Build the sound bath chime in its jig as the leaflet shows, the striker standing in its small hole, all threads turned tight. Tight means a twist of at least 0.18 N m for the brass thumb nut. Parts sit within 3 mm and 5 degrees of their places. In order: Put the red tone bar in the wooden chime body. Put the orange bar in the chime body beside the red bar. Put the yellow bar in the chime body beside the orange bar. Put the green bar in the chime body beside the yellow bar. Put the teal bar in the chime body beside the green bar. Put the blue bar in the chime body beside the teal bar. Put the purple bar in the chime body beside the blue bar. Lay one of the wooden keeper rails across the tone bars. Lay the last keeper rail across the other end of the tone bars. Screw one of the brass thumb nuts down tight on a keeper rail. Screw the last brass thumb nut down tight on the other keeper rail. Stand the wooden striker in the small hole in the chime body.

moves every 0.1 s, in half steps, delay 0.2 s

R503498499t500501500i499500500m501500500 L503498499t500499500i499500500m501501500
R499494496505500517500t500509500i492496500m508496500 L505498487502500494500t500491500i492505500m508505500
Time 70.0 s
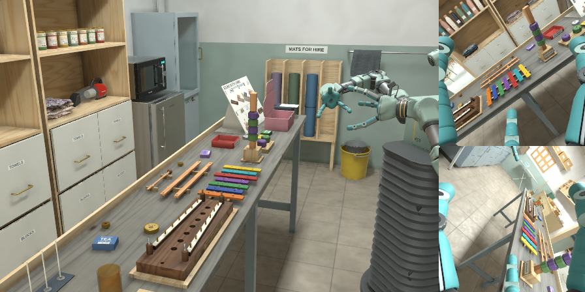C518 R633606740484507402406469513142t500418647i571541647m429541647e710588816 L624584634418507557558504582142t500582647i571459647m429459647e685628551

R493490489513498543500t500512500i490494500m510494500 L508496471503498486500t500488500i490506500m510506500
R488486481522496571500t500511500i491494500m509494500 L512496447503496473500t500489500i490506500m510505500
R485482476528496590500t500508499i491495499m509495499 L516494425504492463500t500492500i491505500m509505500
R483480475532494601500t500506500i491495500m509495500 L520494407505490455500t500494500i490506500m510505500
R481480474534492603500t500505500i491495500m509495500 L521494397505488449500t500495500i490506500m510506500
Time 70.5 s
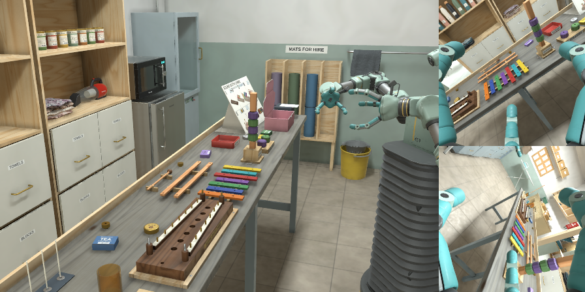C518 R631605739483510402416447509123t500431647i560535647m440535647e709590816 L625584629419514556557498582123t500569647i560465647m440465647e687626549

R481480474536488604500t500506500i490494500m510494500 L523494393506486447500t500495500i490505500m509506500
R481480474536486602500t500507500i490494500m510494500e468530501 L523494393505484444500t500493500i490506500m510506500
R481480474536484602500t500508500i490494500m510494500e466530501 L523494393504480446500t500492500i490506500m510506500
R481480476536484602500t500508500i490494500m510494500e462530499 L523494393504478446500t500492500i490506500m510506500
R479482476536482602500t500508500i490494500m510494500 L522494395503478450500t500492500i490506500m510506500
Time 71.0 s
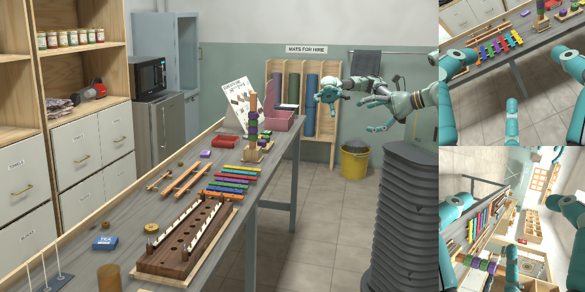C518 R627602734480520404472405486094t500440647i546526647m454526647e705595816 L629585609423540550544476587094t500560647i545474647m454474647e698614541

R481480474539480601500t500508500i490494500m510494500 L522494402503478455500t500491500i490506500m511506500
R481482474539476599500t500508500i489494500m511494500 L518496417501480462500t500491500i489506500m511506500
R481482474542474598500t500511500i490494500m510494500 L514496435502482471500t500489500i491505500m510505500
R480480474540472597500t500512500i495497500m505497500 L508496458500488481500t500488500i495503500m505503500
R479480476542472598500t500512500i496498500m504498500 Lt500488500i497502500m503502500
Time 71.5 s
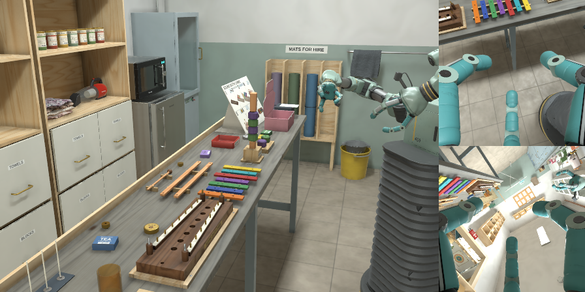C518 R623599729476529407541417463063t500453647i531518647m469518647e698600816 L633585589433563540521464591062t500547647i531482647m469482647e706602537

R481480476542470598500t500506500 Lt500497499i497501499m502502499
R481480476543468596500t500508498i487493496m513493496 L503498497t500492497i487507495m512507495
R481480474543464594500t500504500i499500500m501500500 Lt500495500i499500500m501500500
R481482474544462592500t500508498i493496497m507496497 Lt500492499i493504498m507504498
R480482474544462592500t500501501i506503502m494503502 Lt500486496i487508494m513507494
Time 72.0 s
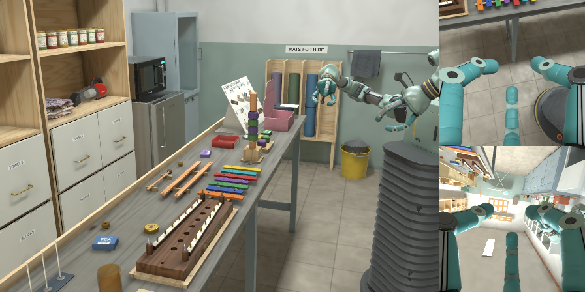C518 R619596725472537411586468460044t500466646i524514646m476514646e687604814 L633585585436567538515463591044t500535646i524486646m476486646e708599537

R481482476547460591500m495502501 Lt500499500i501500500m499500500
R481480476547458591500 Lt500504502i508495503m492495503
R481480474547456589500i502501500
R481480474548454587500 Li507496502
R481482474549452585500
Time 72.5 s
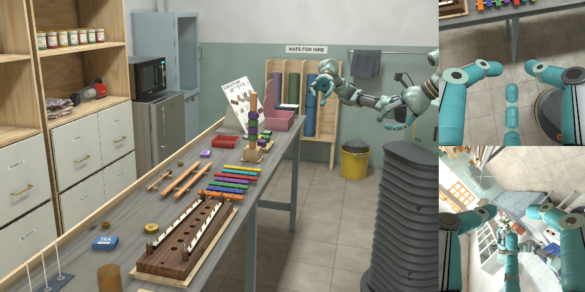C518 R614593719469547417590542490044t500470647i525515647m474515647e673607809 L633585585436567538515463592036t500528646i521488645m479488645e708599537

R480482474551450584500
R481482474551448584500
R481480474552446582500
R481480474550444581500
R481480474551442579500
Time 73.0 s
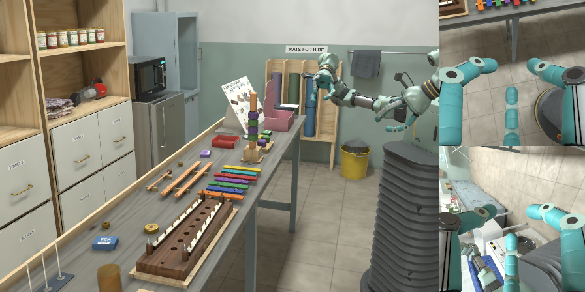C518 R610590715467554423553578532044t500470647i525515646m474515647e660606801 L633585585436567538515463592043t500530647i525485646m475485647e708599537

R481482474551440577500
R479482476552440576500
R479482476553438574500
R481482476550442569500
R486484480545448560500
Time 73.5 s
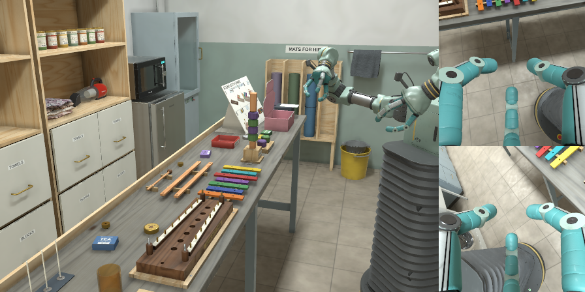C518 R605587709464562431482569571044t500470647i525515646m474515647e652600794 L633585585436567538515463592043t500530647i526485646m475485647e708599537

R490488486532462543500
R496492492519478524500
hold
hold
hold
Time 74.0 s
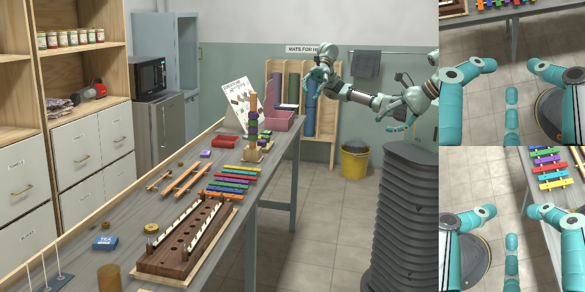C518 R602585706462567436443538573044t500470647i525515646m474515647e648594789 L633585585436567538515463592043t500530647i526485646m475485647e708599537

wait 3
R504494501 L504496501
L506496502
hold
L504496501
hold
hold
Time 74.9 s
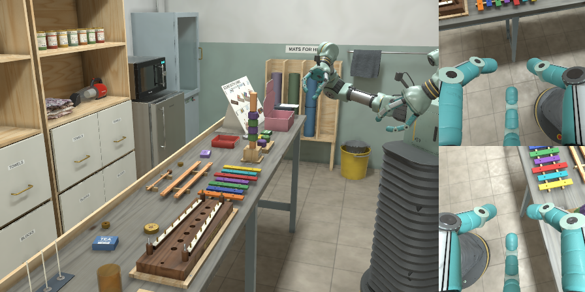C518 R602584706462567436443537573044t500470647i525515646m474515647e647594788 L634584585436567538515463592043t500530647i526485646m475485647e708599537

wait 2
Le514488496
Le525476494
Le539462492
Le536464494
Le535462496
